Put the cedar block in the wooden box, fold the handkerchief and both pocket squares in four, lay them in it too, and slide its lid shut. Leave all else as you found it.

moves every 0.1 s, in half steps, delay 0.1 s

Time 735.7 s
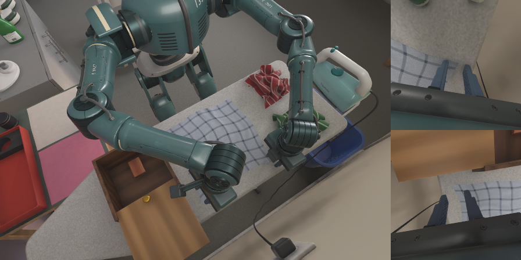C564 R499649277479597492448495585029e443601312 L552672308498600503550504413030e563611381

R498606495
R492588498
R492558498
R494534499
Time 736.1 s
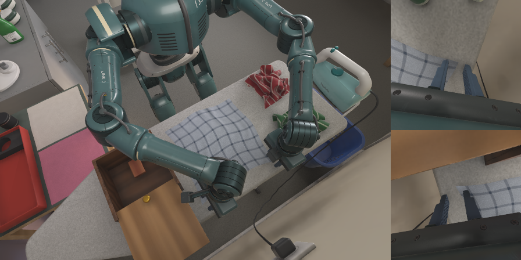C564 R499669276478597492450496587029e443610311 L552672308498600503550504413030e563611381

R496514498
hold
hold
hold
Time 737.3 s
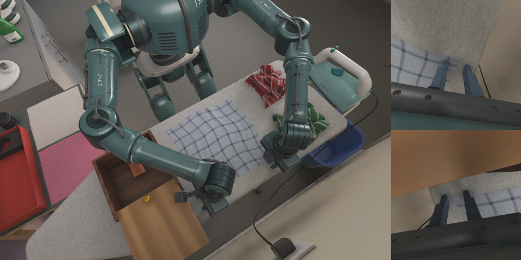C564 R495673277479597491450497587029e438611310 L550674308499600502550503413030e562613380

R498512499 L500514500
R498510499 L500512500502500501500
L500510500
hold
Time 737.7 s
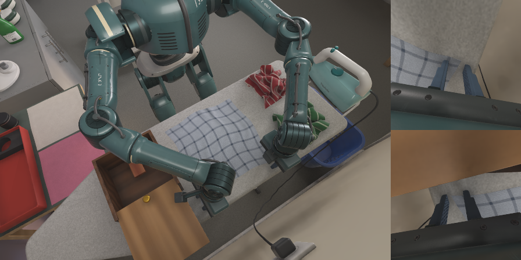C564 R495673277479597491450497587029e438611310 L550674308498600502550503413030e562613380

hold
R496510503502500501490 L498510504502500501489
R495510504504500502482 L496510507500500500482
R494510508505500503500 L495510509
R495510506504500505491 L497510505502500501487
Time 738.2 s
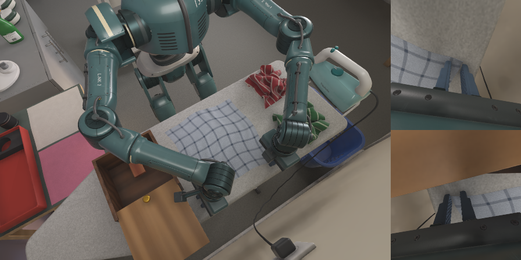C564 R494673278479597493450495587011e438611310 L549674309498600502550502413012e564612381

R495510504503500504494 L498510504504500502500
R495510504504500502500 L497510505505500503500
R495510504 L495510509505500503500
R494510508 L494510511507500504500
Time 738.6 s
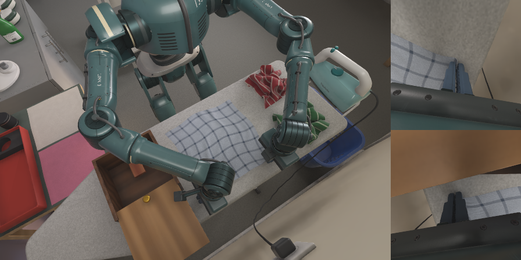C564 R494673279478597495450493586003e437611310 L548674310497600504550505414004e564612381

hold
hold
hold
R496508503 L498506504
R495498506 L496496507
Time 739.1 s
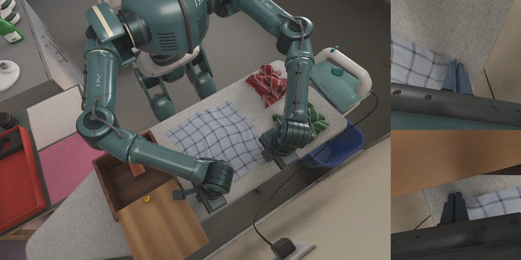C564 R494673279478597495450493587003e436611309 L548674310496600506550507414004e564613381

R492486511 L494482512
R488466519 L489462521501500498495
R485448528 L485444528500500500500
R481438537 L478432538e530460525
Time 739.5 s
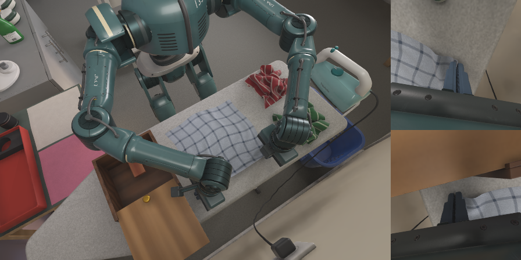C564 R491668283477597495450492586002e432608309 L546669314496600506550507414002e568609384

R475434548 L473430547e532456530
R468434560 L467432559e531454532
R463438566e454458505 L462438568
R462448568e455456508 L459450569
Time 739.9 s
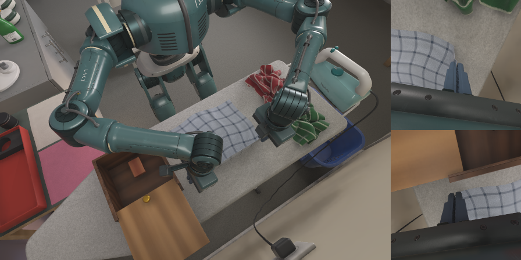C564 R484652296477597495450493586002e422600310 L539652327496600506550507414002e575599392

R463462566e460468508 L461462565
R472478553 L470478552
R481490535 L480490535
R491496518 L491496518
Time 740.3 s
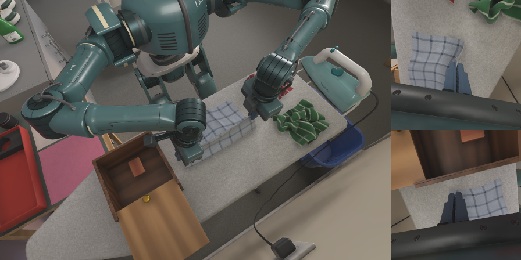C564 R478646307477597495450493586002e415596311 L533646339496600506550507414002e579595397

hold
hold
hold
hold
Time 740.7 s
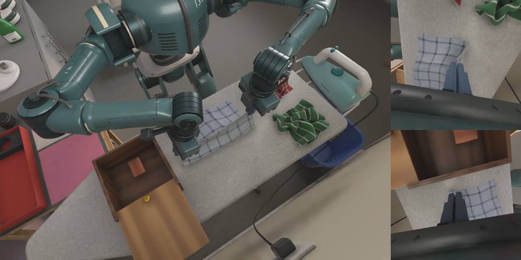C564 R477646308477597495450492586002e415595311 L532646340496600507550508414002e579595397

hold
hold
R496506512498500499500 L493506510498500499500
R489512526496500498500 L485514524496500498500
R480522543495500497500 L478524543495500497500
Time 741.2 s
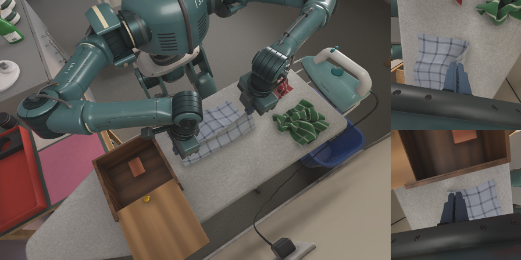C564 R476648311477597494450494586002e414596311 L531648342497600505550506414002e580596398

R475532557492500498500 L471534555494500495500
R474542559492498498500 L469544558494500495500
R473548556493498496500 L471548555493500496500
R476552551495500497500e491514500 L474552550495500497500
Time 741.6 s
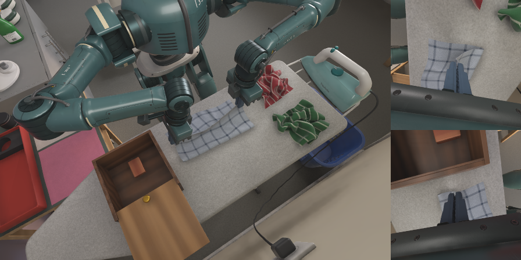C564 R471656323479597488449500586002e409599311 L525656354500600500550500413002e584598401

R480552543494500499500 L477552544495500497500
R485546537 L481548535
R486540531498498499500 L485544528496500498500e499512497
R490536524498500499500 L488540523
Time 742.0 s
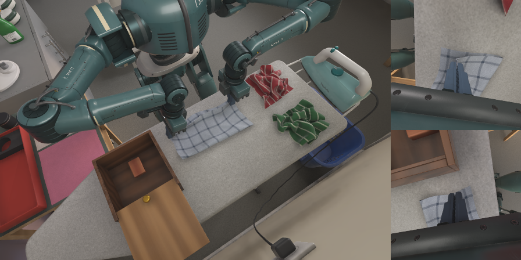C564 R467667331480597484449503586002e410603311 L521667362502600497550496414002e584602402

R490532519498500499500 L488534519498500499500
R494522515 L493526514
R495514509 L495518509498500499500
R498506504
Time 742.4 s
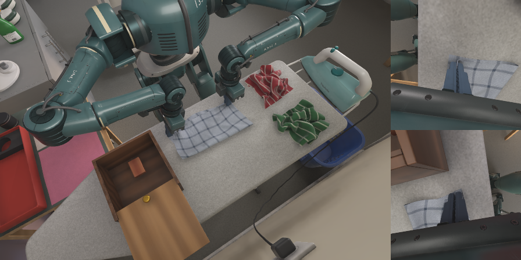C564 R465672334480597483449504586002e410605310 L519673365502600496550495414002e584605401

L499502502
R500500500
hold
R500500500498500499522 L500500500500500500522
R500498500 L500498500
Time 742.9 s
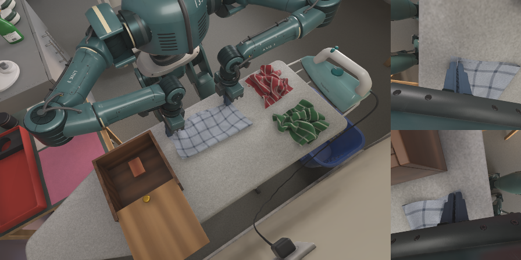C564 R465672335480597483449504586002e410606310 L519673366503600495550495414002e584605401

R500496500 L501496498
R500494500 L501494498
R500492500 L500492500
R500488500 L500488500
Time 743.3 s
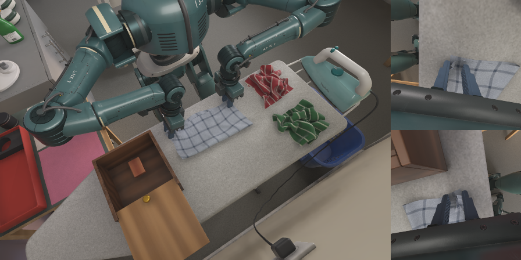C564 R465671335481597483449505586024e410605310 L519672365503600495550495414024e584604401

R504482502502498501505 L501482498500504500506
R518474509504486502500 L505474491502516501500
R539470520504470500505 L510468485505532503505
R565478536507450499500e574480496 L518476473507552504500
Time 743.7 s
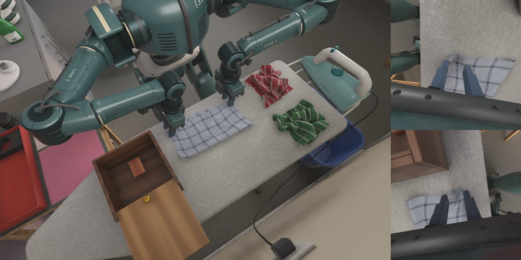C564 R468666336481597483443503582033e414602310 L519668364502600496543496410034e585602402

R587488550511430501504e598484497 L526488464507572504504
R601496557511420501500 L528496458508582506500
R606498560509416500500 L529498457507586508500
R606500560507414499500 L528498456506588510500
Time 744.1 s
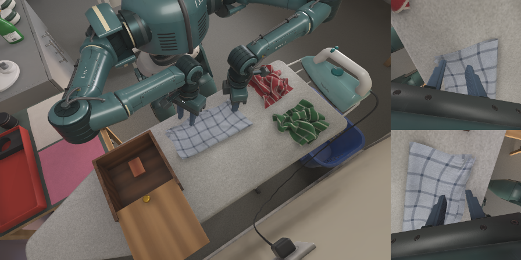C564 R487664347490598482409498542037e438601311 L525665356497600502491502400038e585604402

R606500560507414499500 L528500456505588512500e496514491
R604502559505416498500 L528502458505586512500e491510486
R600504555503420499503 L527502462502582513503e491512486
R582512543501434498500 L520510470501568512500e491518486
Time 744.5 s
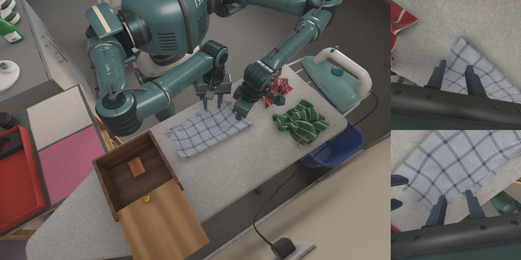C564 R510664360500599484402497479037e459602317 L531665347492599510432502426039e583607399

R559522529501452498500 L513522480501550507500e492516489
R532526512501474498500 L506524489501528503500
R511520501 L502520496499510502500
R502510496 L500512500
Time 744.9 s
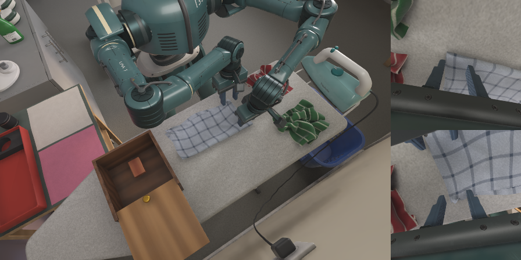C564 R521668365505599485413497451040e465605320 L533669343491599513413498451041e582611398

R501504498498500499500
hold
hold
L502500501
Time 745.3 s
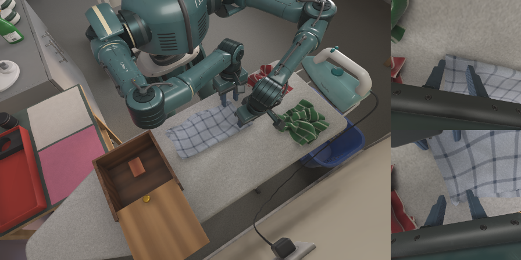C564 R521669365506599484413497451040e465605320 L533670343490599512413498451041e582611398

R503502504502498501500 L508502506500498500500
R505506507 L514506512500496500500
R506514505502498501500 L510514512502496501500
R502520501500498500500 L501520507
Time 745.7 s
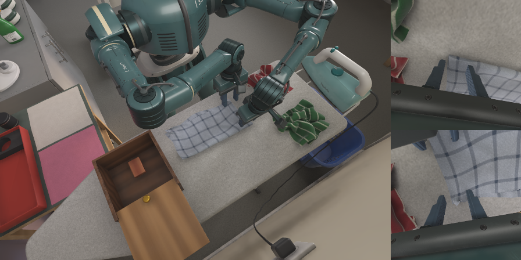C564 R522670365506599485414497450040e466606321 L535671345490599512414498449041e584612400

R499522497 L498522504500498500500
R502518496 L499520502
R501512498 L499516502
hold
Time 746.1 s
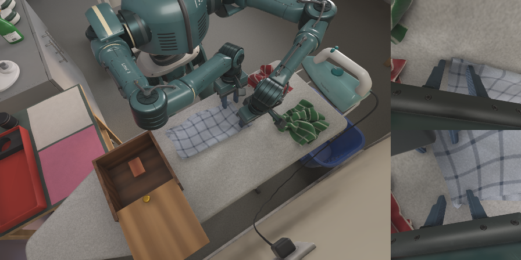C564 R522673365506599485414497449041e466608321 L535674345490599511415497448041e584613400

R501508498 L501512503
L501510503
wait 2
R497508496500500500484 L496510498502500501484
R492508494498500504474 L493510496501500503474
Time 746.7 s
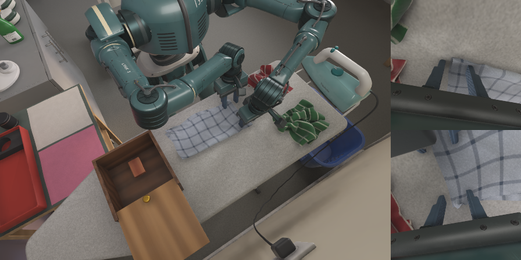C564 R522673365505599485414497449041e467608321 L535674345489599511415497448041e584613400

R491508491 L489510494
R490508493498500504478 L488510494498502504478
R490508493498500504500 L491510495498500504500
R492508494498498504494 L495510497499500506495
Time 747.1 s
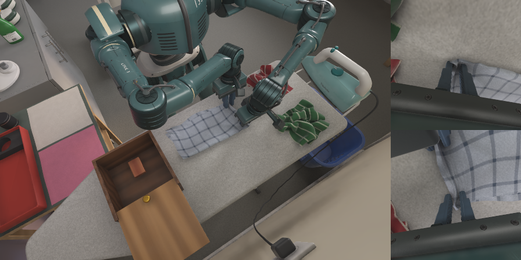C564 R520673364502599483414493449007e466607321 L532674344487599510414494449007e584614400

R490510493498500504500 L493510496
R487510491 L489512494
hold
hold
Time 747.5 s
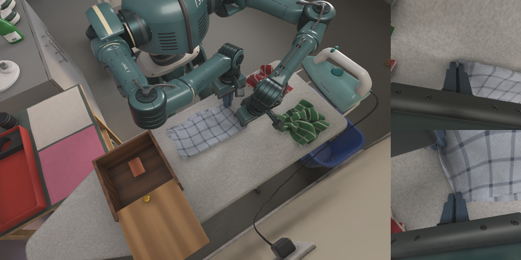C564 R519673363502598482414492449003e465607320 L531674343485598509415492448003e583615399

L496510498
R494506495 L496508498
R490498493 L493500496
R487486491 L489486492
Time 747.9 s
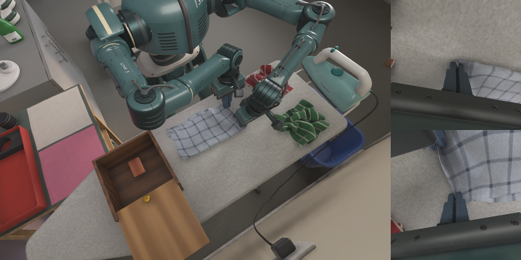C564 R518673362501598482414492449003e465607320 L531674343485598509415492448003e583615399

R481466488 L480466487
R474448484 L473448483500502500495
R464440479501500498500 L462438478501502498500e473466470
R454436471 L454436471e463460463
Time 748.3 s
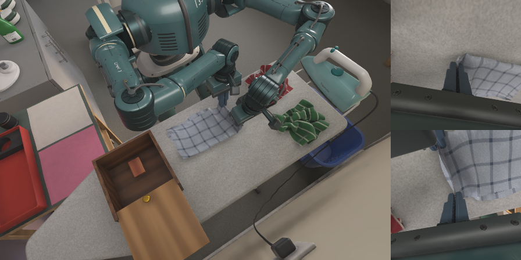C564 R512663359501598483414492449003e457601317 L525664339485598510414492449002e579610394

R443436466501502498500 L443436466501502498500e452460457
R436442462 L436442462
R433454460502502501500 L433452460501502498500
R436466462502502501500 L436466462
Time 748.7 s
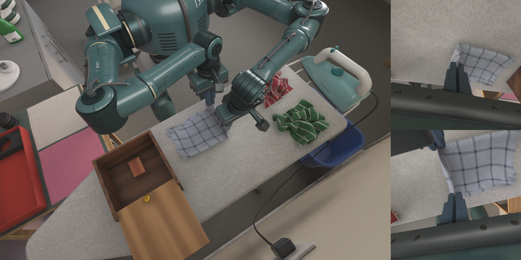C564 R499651351502599483414494450003e440595312 L511651332486598511413494450002e567603384

R450480471 L450480470500502500500
R467490481 L467490481
R484498492 L484498492
R496500498
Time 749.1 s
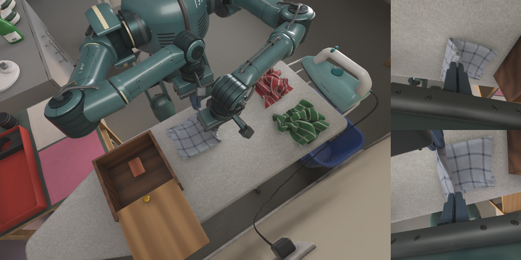C564 R491648347502599484413494450003e429595311 L503648327487598511413494451002e559602379

hold
hold
hold
R490504493498500504500 L490504493499500502500
R480510487495500506500 L478508486495500506500
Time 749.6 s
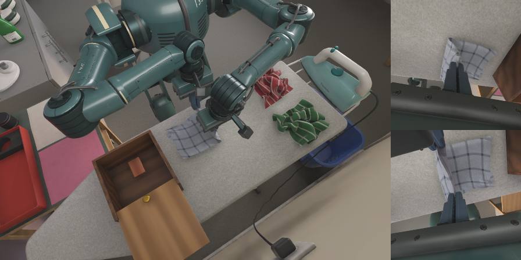C564 R490648347502599483413493450003e429595311 L503648327486598511413494451002e558602379

R464520479492500511500 L464518479492498511500e489510492
R453528473489498517500 L454526471489498517500
R451538472489498517500 L450536470489498517500
R455544474492498516500 L454544471490498515500
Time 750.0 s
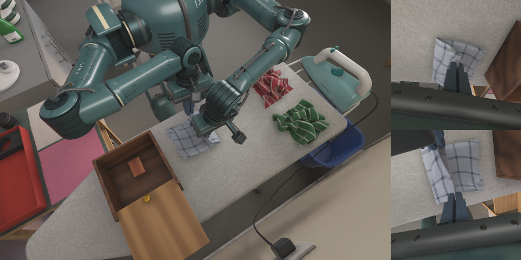C564 R482653342493597477415482451003e425597310 L495653322477597505415482451002e555606377

R460548477493500514500 L461550475491498513500
R465550481492500511500e488518496 L466550478492498511500
R470544484494498508500e489512499 L471546482493500510500
R475538487496498507500e490516497 L476540485495500506500
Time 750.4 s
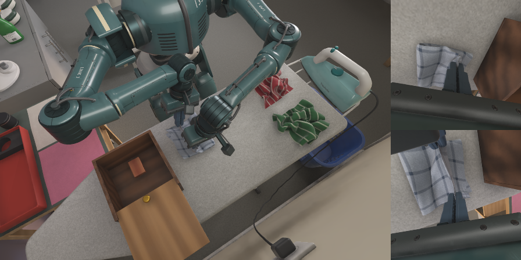C564 R474663337484594471417471452003e422601309 L486663317468595499417472451002e552615375

R479534489497500505500 L480536487495498504500
R482530491497500505500 L483532489495498504500
R488522494 L489524492
R493514496499500502500 L494514495499500502500
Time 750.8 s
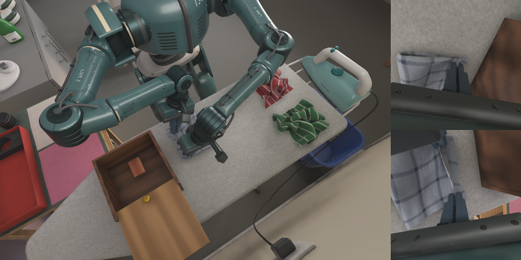C564 R470670335480593469419467452003e420605309 L482671315464593496419467451002e550619375

L496508498
R497502501
hold
L501500498
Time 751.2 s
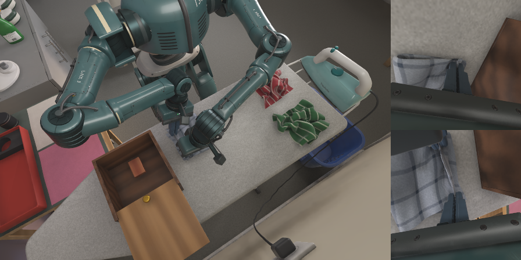C564 R469671334480593469419466452003e420605309 L481672314464593496419467452002e549619375

R500500500500500500521 L501500498500500500522
R500498500 L501498498
R500494500 L500496500
R500494500 L499494502
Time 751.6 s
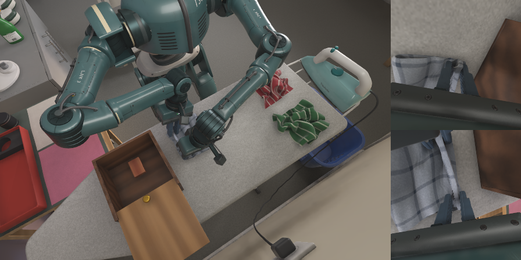C564 R469671334480593469419466452024e420605309 L481671314464593496419467452024e549619374

R501492498 L500494500
R501486498 L500488500
R502480501 L503480504500498500500
R502474501 L515464515504490497500
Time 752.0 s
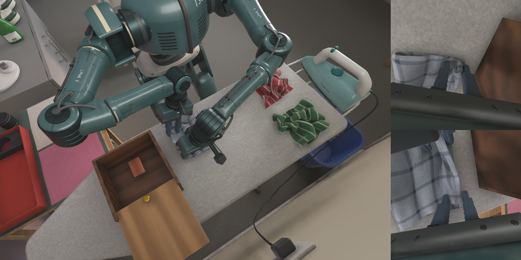C564 R469668334480593469419466452024e420603309 L481669314464593496419467451024e550618375

R500470500500500500503 L533452528508482493503e535458511
R501478498500502500503 L555448549513468489500
R502490496500506500509 L574450566517456484500
R511496492501518494500 L584450576518448482500
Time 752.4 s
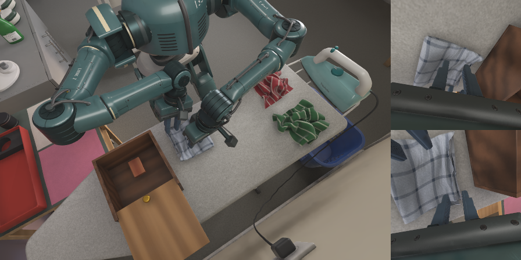C564 R469664334479593469418466453024e419601310 L493658324472596497431478432027e561608380

R518500487502534488515 L587452579516446482500e569444554
R526502480502556479500 L589452580513446480500
R536502474502574474507e491504500 L589452580510444481500
R541500469504582475500e496504500 L589454580508444480500
